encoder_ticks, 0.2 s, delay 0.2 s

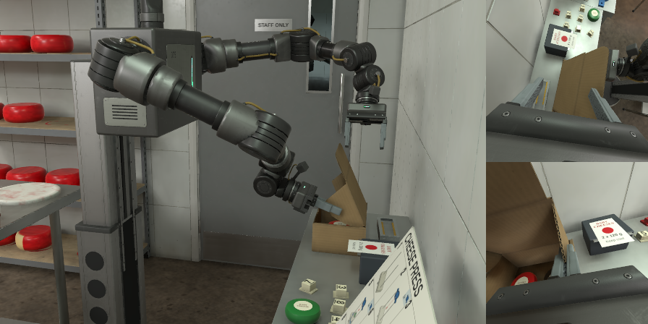R joints 67 -2 -115 87 -49 -92 -16, 575 14 127, 94 -1 -33, -2 -100 0, 2. L joints 99 26 -107 72 -54 32 -124, 638 137 294, -1 -53 -85, -100 1 0, 88. Torso joints 891. Base. Camera 622 -1281 571, -23 94 -24, 97 24 0
2811,2020,744,3038,1487,997,1868,2,3175,2344,830,2873,1437,2415,632,88,891,0,0,2048

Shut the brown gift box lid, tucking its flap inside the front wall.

2811,2019,743,3036,1488,996,1869,0,3151,2378,845,2949,1453,2360,657,88,891,0,0,2048
